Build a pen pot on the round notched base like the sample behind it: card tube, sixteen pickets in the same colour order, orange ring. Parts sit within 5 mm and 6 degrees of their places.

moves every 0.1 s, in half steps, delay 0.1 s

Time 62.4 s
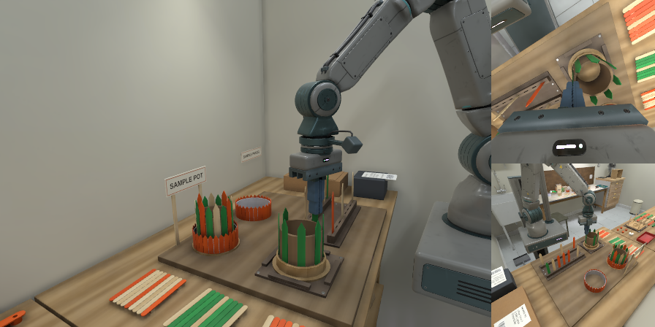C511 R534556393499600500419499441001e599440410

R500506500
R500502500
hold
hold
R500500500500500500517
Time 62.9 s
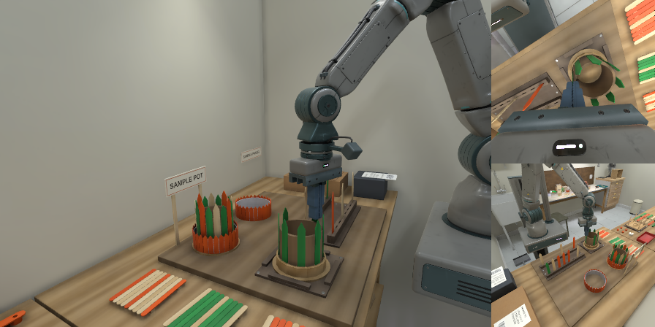C511 R534558393499600500419499441001e598441410

hold
hold
hold
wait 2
R500476500
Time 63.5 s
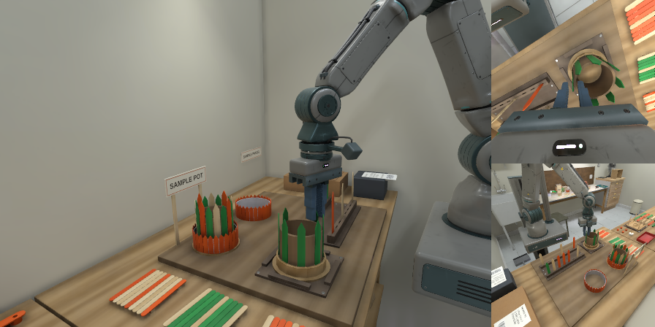C511 R534558393499600500419499441018e598441410

R501452504500502500500
R510434524501514502500
R519432546500528500500
R527450571500536500500
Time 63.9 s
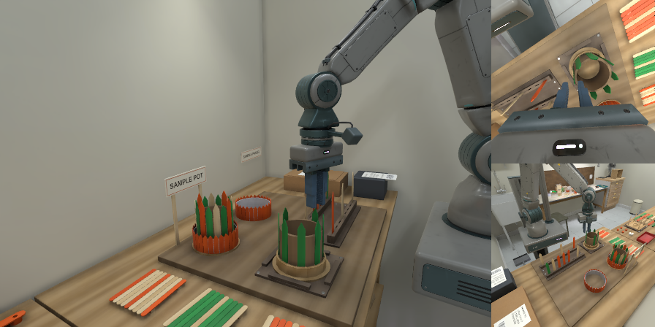C511 R535547397499600500415499447018e609437408

R531474589500538500500
R534492598500538500500
R536500600500538500500
R536504598500538500500
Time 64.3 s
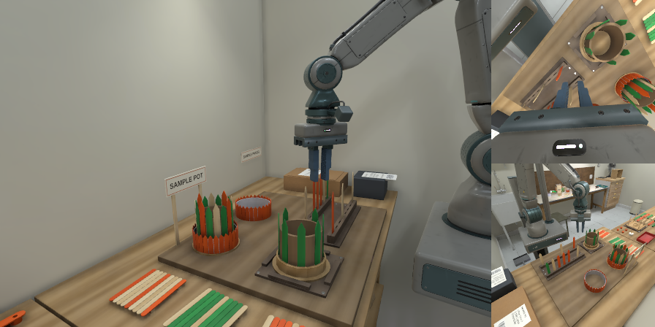C511 R542542416498600500404498472018e617435408

R536504598499538498500
R536504598499538498500
R534504600502540499500
R534504600502540499500
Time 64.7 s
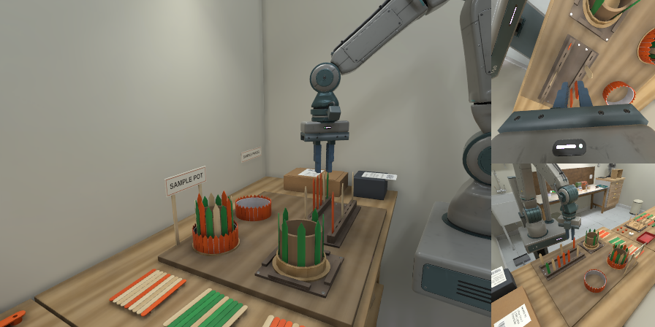C511 R550543437499600500400499501018e619435411

R534504598502538499500
R536508598500538500500
R535514596500538500500
R533526595500538500500
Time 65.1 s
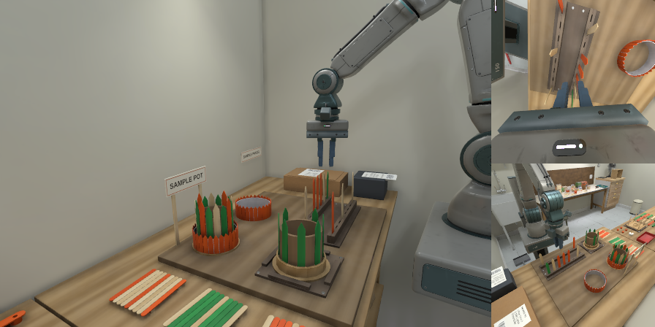C511 R557544458499600500404499530018e617436417

R530538585502536499500
R522550560502526499500
R513554534502514499500
R507544515500506500500
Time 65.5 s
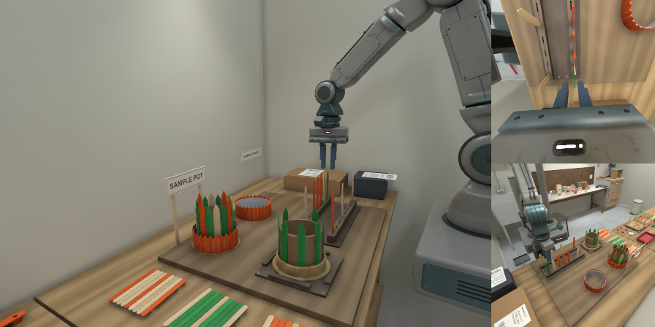C511 R563553474499600501413499550018e612439427

R501528504
R500512500
hold
R500500500
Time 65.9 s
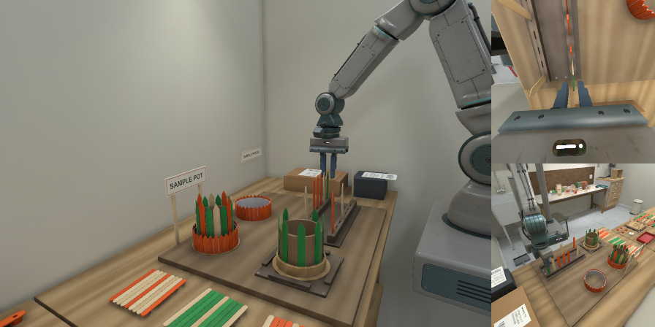C511 R563558475499600500414499551018e610440429

hold
hold
R499500498500500500482
hold
hold
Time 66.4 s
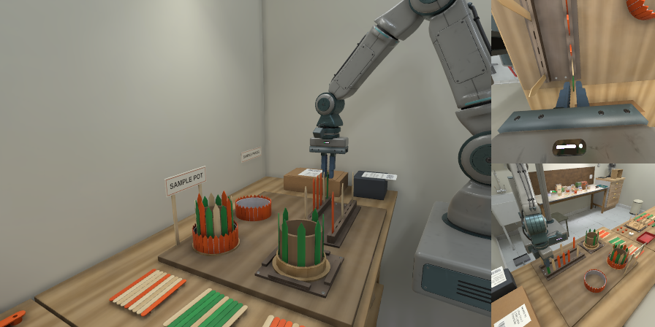C511 R563558475499600501414499551001e610440429

hold
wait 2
R500478500
R502456499500502500500
R506440486500510500500
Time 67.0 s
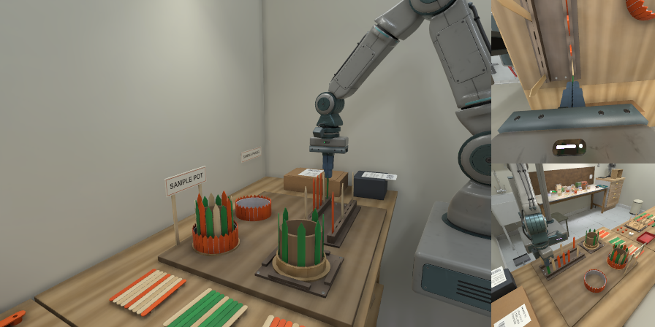C511 R563555475499600501414499552001e612439426

R509436470500518500500
R505436450500526500500
R494442435500532500500
R477460423500536500500
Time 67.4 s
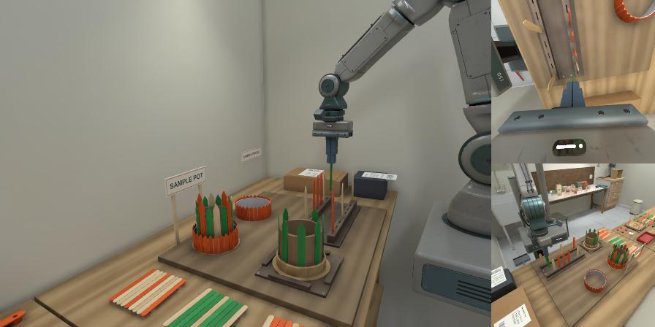C511 R564542467499600501423498564001e620435415

R465478419499536498500
R455492420499536498500
R450500422500536500500
R449506420498536501500
